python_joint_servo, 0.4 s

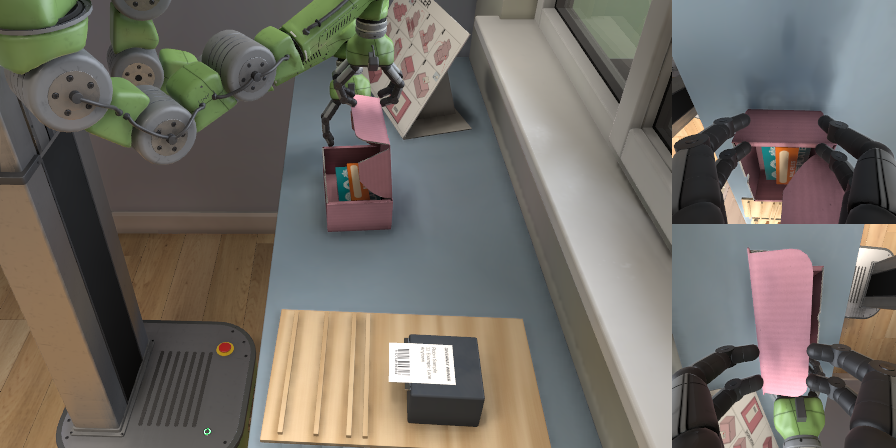R joints -41 46 49 16 121 147 -23, 510 188 975, -2 0 -100, -100 -9 2, 46, tips 18 -31 131, 18 30 131, -18 31 130, -18 -30 131. L joints 23 -13 71 52 81 -152 -127, 476 292 824, 3 -29 -96, 100 10 0, 75, tips 18 45 147, 18 -46 146, -18 -47 146, -18 47 147. Torso joints 628. Base. Camera 492 -992 1623, -3 77 -64, 100 4 0
right.servo_j([-0.724, 0.809, 0.847, 0.288, 2.111, 2.574, -0.409])
right.gripper.move(0.046)
right.move_thumb(0.018, -0.031, 0.131)
right.move_index(0.018, 0.030, 0.131)
right.move_middle(-0.018, 0.031, 0.130)
right.move_ring(-0.018, -0.030, 0.131)
left.servo_j([0.404, -0.223, 1.246, 0.899, 1.416, -2.653, -2.224])
left.gripper.move(0.075)
left.move_thumb(0.018, 0.045, 0.147)
left.move_index(0.018, -0.046, 0.146)
left.move_middle(-0.018, -0.047, 0.146)
left.move_ring(-0.018, 0.047, 0.147)
torso.move(0.628)
base.move(0.000, 0.000, 0.000)

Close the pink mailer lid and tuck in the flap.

right.servo_j([-0.672, 1.104, 0.403, 0.284, 2.271, 2.458, -0.352])
right.move_thumb(0.018, -0.032, 0.131)
right.move_middle(-0.018, 0.031, 0.131)
left.servo_j([0.392, -0.223, 1.202, 0.925, 1.376, -2.631, -2.240])
left.move_thumb(0.018, 0.046, 0.146)
left.move_middle(-0.018, -0.032, 0.148)
left.move_ring(-0.018, 0.035, 0.147)
torso.move(0.627)
